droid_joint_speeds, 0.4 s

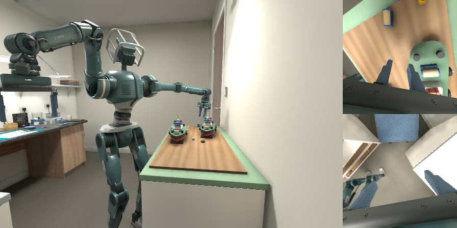R joints 138 15 122 86 31 62 109, 355 -579 264, 0 0 -100, 0 -100 0, 110. L joints 87 82 -96 84 -86 92 86, 374 530 135, -18 -6 -98, 98 -10 -17, 35. Torso joints 462. Base. Camera 995 -687 330, -61 78 -13, 79 62 0

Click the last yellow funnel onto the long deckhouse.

[0.00, 0.00, 0.00, 0.00, 0.00, 0.00, 0.00, 0.00, -0.14, -0.08, 0.07, -0.84, -0.01, -0.32, -0.20, 0.68, 0.000, 0.000, 0.000, 0.000]
